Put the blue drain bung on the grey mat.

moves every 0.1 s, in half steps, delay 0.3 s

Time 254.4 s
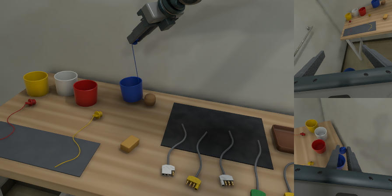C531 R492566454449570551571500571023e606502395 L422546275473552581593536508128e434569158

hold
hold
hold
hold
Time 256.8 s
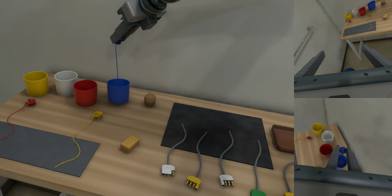C531 R479565448449570551571500571023e597508401 L422546275473552581593536508128e434569158

hold
hold
hold
hold
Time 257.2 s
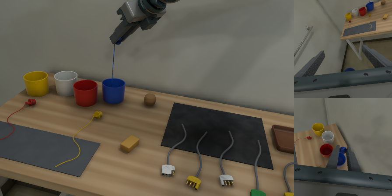C531 R479565448449570551570500571023e597508401 L422546275473552581593536508128e434569158

hold
hold
hold
hold
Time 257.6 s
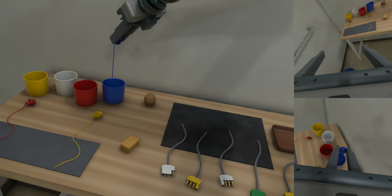C531 R479565448449570551571500571023e597508401 L422546275473552581593536508128e434569158

hold
hold
hold
hold
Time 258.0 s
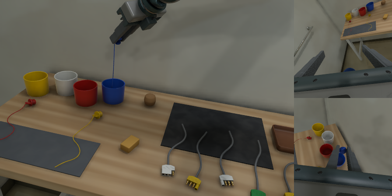C531 R479565448449570551571500571023e597508401 L422546275473552581593536508128e434569158

hold
hold
hold
hold
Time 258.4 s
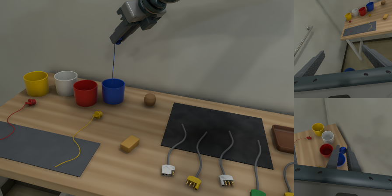C531 R479565448449570551571500571023e597508401 L422546275473552581593536508128e434569158

hold
hold
hold
hold
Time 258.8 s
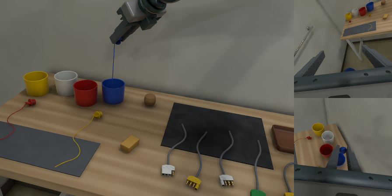C531 R479565448449570551571500571023e597508401 L422546275473552581593536508128e434569158

hold
hold
hold
hold
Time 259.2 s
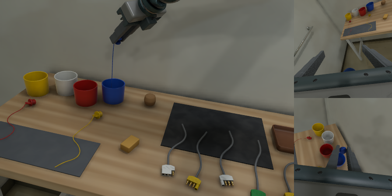C531 R479565448449570551571500571023e597508401 L422546275473552581593536508128e434569158

hold
hold
hold
R502494497
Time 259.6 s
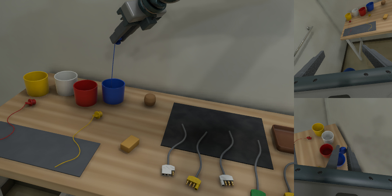C531 R479565448449570551571500571023e597508401 L422546275473552581593536508128e434569158

R505490496
R508486496
R508484496
R508484496
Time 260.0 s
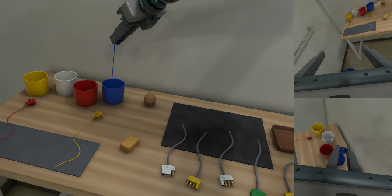C531 R479565448449570551571500571023e597508401 L422546275473552581593536508128e434569158

R507486498
R507486498
R507486498
R505488496
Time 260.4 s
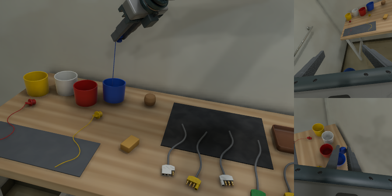C531 R480563448449570551571500571023e598507400 L422546275473552581593536508128e434569158

hold
hold
hold
hold
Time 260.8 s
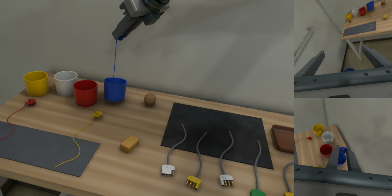C531 R481561448449570551571500571023e599506400 L422546275473552581593536508128e434569158

hold
hold
hold
hold
